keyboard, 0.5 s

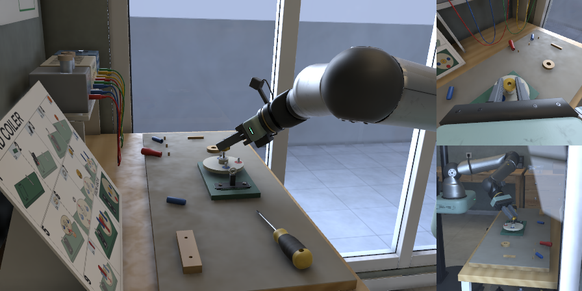R 28 328 972, -73 58 37, 44 -1 90, 25. Base. Camera 429, 1 32 95, 100 -3 0

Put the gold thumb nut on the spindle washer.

> f8 x25
